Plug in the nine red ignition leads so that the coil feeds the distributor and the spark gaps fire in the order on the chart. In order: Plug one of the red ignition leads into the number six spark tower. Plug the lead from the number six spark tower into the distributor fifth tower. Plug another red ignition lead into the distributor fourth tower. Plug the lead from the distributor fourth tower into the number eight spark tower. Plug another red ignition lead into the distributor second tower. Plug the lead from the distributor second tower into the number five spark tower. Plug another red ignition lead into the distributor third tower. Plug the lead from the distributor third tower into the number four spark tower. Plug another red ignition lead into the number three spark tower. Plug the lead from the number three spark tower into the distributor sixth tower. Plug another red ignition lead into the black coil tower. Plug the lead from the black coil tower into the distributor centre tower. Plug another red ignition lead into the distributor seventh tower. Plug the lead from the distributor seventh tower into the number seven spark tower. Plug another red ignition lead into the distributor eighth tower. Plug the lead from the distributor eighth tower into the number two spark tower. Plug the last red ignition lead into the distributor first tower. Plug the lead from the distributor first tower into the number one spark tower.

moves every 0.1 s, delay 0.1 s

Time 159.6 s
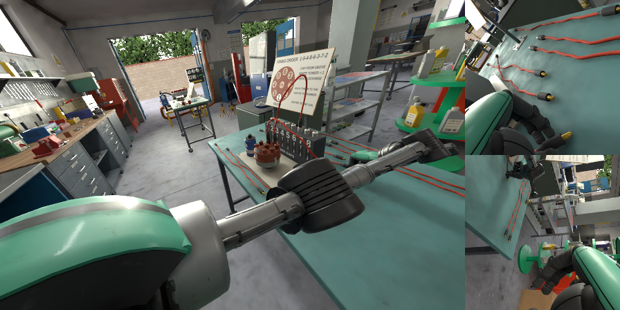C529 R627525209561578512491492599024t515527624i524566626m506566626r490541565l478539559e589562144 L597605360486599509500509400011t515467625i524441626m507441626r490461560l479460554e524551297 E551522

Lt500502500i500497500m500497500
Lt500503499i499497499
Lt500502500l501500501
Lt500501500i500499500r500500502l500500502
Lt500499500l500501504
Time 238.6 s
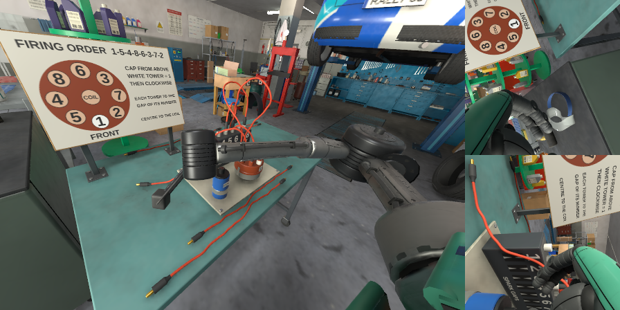C532 R490566344541571557430485570024t515528625i523566626m506566626r490540566l479539559e571536319 L374524265423564498482476405024t515473625i524434625m507434625r490460566l479461560e382534180 E470522

R450511505486508525500
R452516510486510525500e473514503
R453519514486511524500
R455524517487512523500
R457528518487513523500
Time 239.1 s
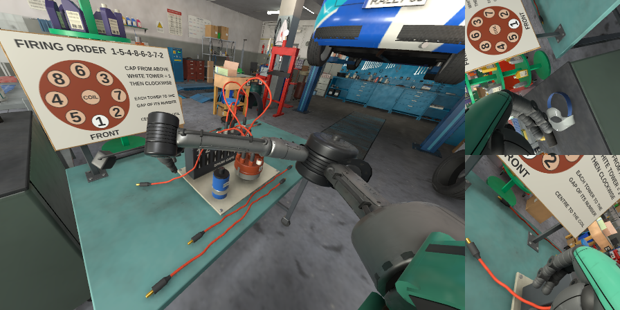C532 R460574346507596527454479586024t515528625i523566626m506566626r490540566l479539559e554543322 L374524265423564498482475405024t515473624i524434625m507434625r490460566l479461560e382534180 E470522

R460536518487514523500
R464543516487514522500e482527495
R475541511489511517500
R486532505493508511500
R494518501497504506500
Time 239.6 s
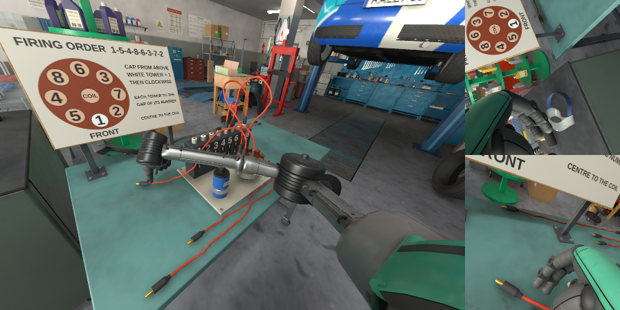C532 R441593353476597506482489598024t515528625i523566626m506566626r490540566l479539559e543556319 L374524264424564498482475405024t515473624i524434625m507434625r490460566l479461560e382534180 E470522

hold
R501501500
hold
hold
hold
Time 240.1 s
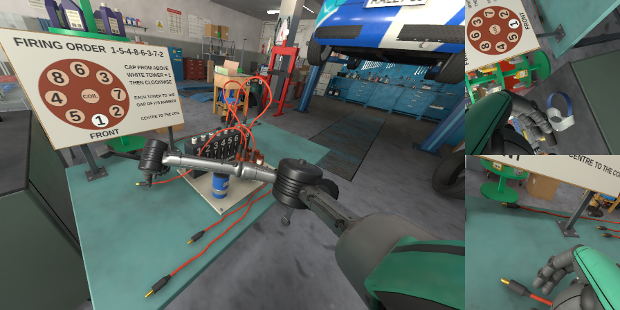C532 R440597353473596505484490598024t515528625i523566626m506566626r490540566l479539559e543559318 L374524264423564498482475405024t515473624i524434625m507434625r490460566l479461560e382534180 E470522

R489504508500503500500
R480508514501505500500
R482511510501504500500
R491510504
R497510501
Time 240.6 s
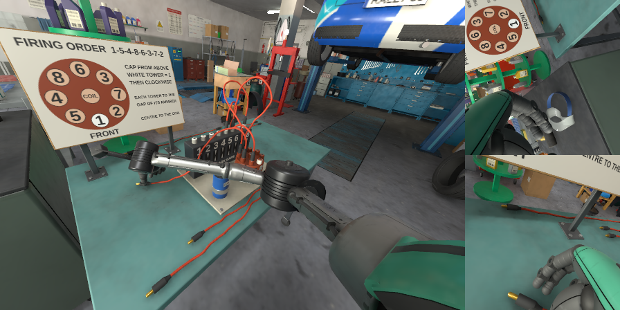C532 R434600357474596507489490599024t515528625i523566626m506566626r490540566l479539559e536560317 L374524264424564498482475405024t515473624i524434625m507434625r490460566l479461560e382534180 E470522

R499509500
R499508499
R499506500
R500503500
hold
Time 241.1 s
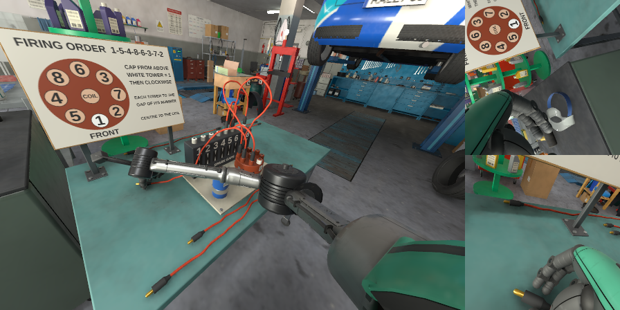C532 R433604357473596508489489599023t515528625i523566626m506566626r490540566l479539559e534562316 L374524264423564498482475405024t515473625i524434625m507434625r490460566l479461560e382534181 E470522

hold
Rt500499500
Rt500503500i500497500m500496500
Rt500505500i500495500m500494500
Ri500494500
Rt500505500i500494500m500494500
Rt500505500i500494500m500494500
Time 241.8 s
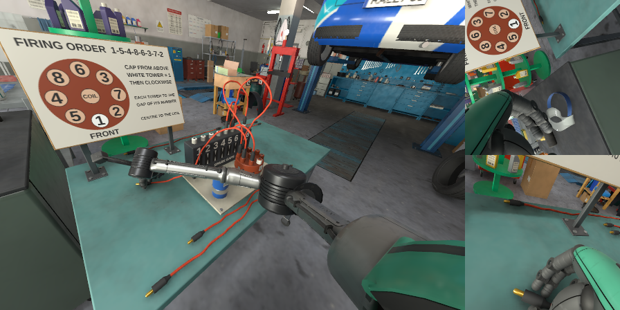C532 R433604357473596507489489599017t515531625i524563626m506562626r490540566l479539559e534562316 L374524264423564498482475405024t515473625i524434625m507434625r490460566l479461560e382534181 E470522

Rt499500500i500499500m500494500
R500502500t500507498i499497499m500497498
R500503500t501517494i499493497m499494496r500500498l500500498
Rt502526489i498488495m499490493r500500497
Rt502526489i498487495m499488494l501500497
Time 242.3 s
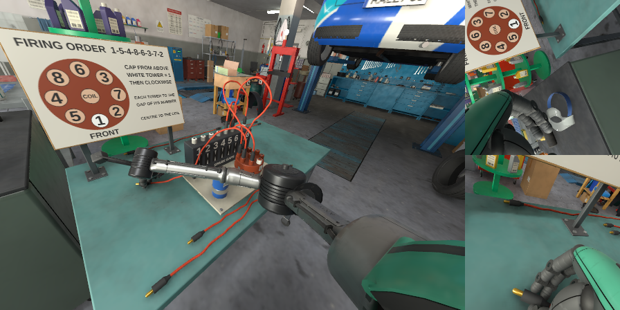C532 R433604357473596508489489599011t515533625i523559626m506558626r490540565l479539559e534562316 L374524264423564498482475405024t515473624i524434625m507434625r490460566l479461560e382534181 E470522

Rr500500497
R500502500r500500497l501501498
R500503500l500500498
Rr500500497l500500498
R500503500499500500500
Ri497487495r500501497l500501498
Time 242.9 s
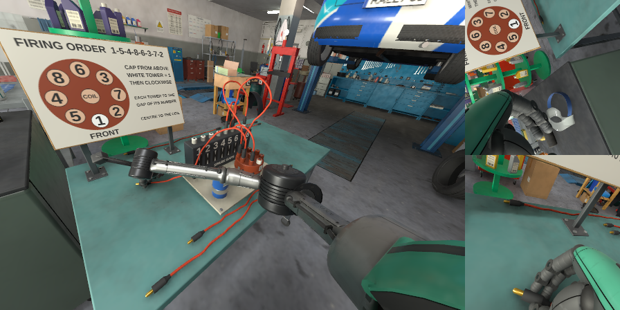C532 R433604357473596508489489599009t515534624i524558625m506558625r490540560l479540554e534562316 L374524264423564498482475405024t515473624i524434625m507434625r490460566l479461560e382534181 E470522

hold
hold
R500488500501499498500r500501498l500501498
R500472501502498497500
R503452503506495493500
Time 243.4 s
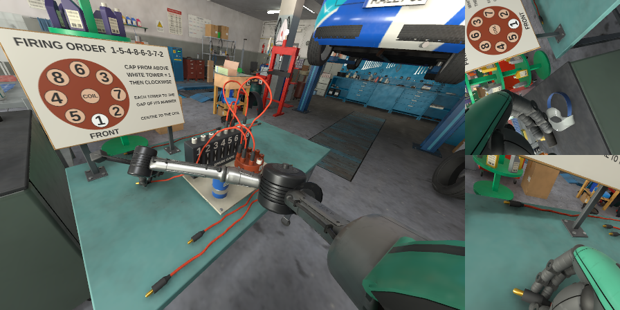C532 R433601357475596508488489599009t515535624i523559625m506558625r490541557l478541552e534562316 L374524264424564498482475405024t515473624i524434625m507434625r490460566l479461560e382534180 E470522

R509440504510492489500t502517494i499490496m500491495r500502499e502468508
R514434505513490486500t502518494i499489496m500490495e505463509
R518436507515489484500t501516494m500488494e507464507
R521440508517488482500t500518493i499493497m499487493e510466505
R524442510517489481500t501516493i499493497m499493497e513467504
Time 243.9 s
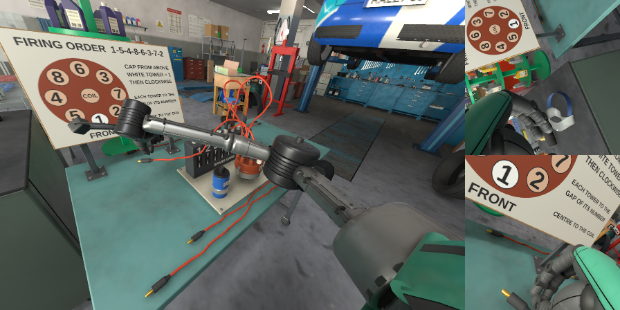C532 R440570360494596527468473591000t516544621i523553623m506550622r490543555l478542551e535546320 L374523264424564498482475405024t515473624i524434625m507434625r490460566l479461560e382534181 E470522

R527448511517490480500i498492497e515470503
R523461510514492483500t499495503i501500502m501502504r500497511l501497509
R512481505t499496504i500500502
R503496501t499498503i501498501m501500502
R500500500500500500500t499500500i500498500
